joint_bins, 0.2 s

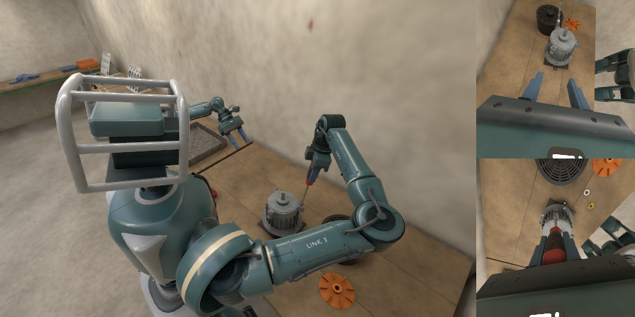R joints 99 32 -82 84 -76 99 -75, 496 -125 332, -6 13 -99, -77 -63 -4, 29. L joints 94 65 -87 95 -48 74 116, 466 223 324, 1 -71 -71, -100 0 -1, 48. Torso joints 448. Base. Camera -29 -423 869, 46 64 -61, 76 -64 -10

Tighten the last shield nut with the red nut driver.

128 128 128 128 128 128 129 1 128 128 128 128 128 128 128 112 128 128 128 128
